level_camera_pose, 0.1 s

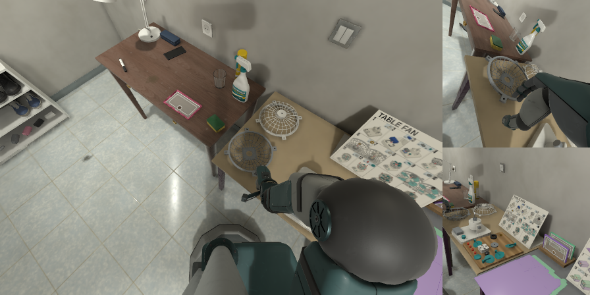R 160 759 198, 2 100 0, 10 0 99, 44, tips 15 17 124, 21 76 126, 4 77 125. Base. Head 90 65. Camera 884, 0 91 42, 100 0 0
R540690300502600500510500599044t500500500i500500500m500500500 B500500500 E500500

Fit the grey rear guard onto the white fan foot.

R540695305507600501503499600045m500499500
